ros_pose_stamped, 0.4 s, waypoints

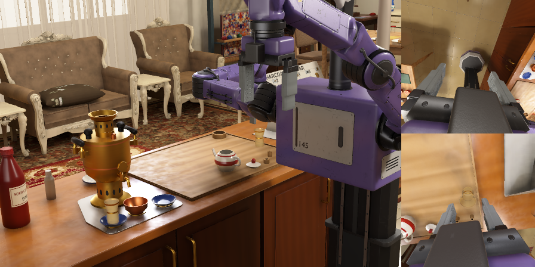R -277 -584 1051, 1 1 -100, -100 2 -1, 58. L 559 170 1410, 0 0 -100, 0 -100 0, 94. Base. Camera 1405 888 1684, -65 -70 -29, -73 69 -3
right_pose: {position: {x: -0.2774, y: -0.5837, z: 1.0511}, orientation: {x: -0.701, y: 0.713, z: -0.002, w: 0.005}}
right_gripper: {position: 0.0576}
left_pose: {position: {x: 0.5590, y: 0.1701, z: 1.4100}, orientation: {x: -1.000, y: 0.000, z: -0.001, w: 0.000}}
left_gripper: {position: 0.0940}
base: {forward: 0.0000, left: 0.0000, turn_left: 0.000}

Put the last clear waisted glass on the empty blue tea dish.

right_pose: {position: {x: -0.2753, y: -0.5795, z: 1.0009}, orientation: {x: -0.700, y: 0.714, z: -0.001, w: 0.002}}
left_pose: {position: {x: 0.5603, y: 0.1698, z: 1.4093}, orientation: {x: -1.000, y: 0.000, z: -0.001, w: 0.000}}
base: {forward: -0.0001, left: 0.0000, turn_left: 0.000}
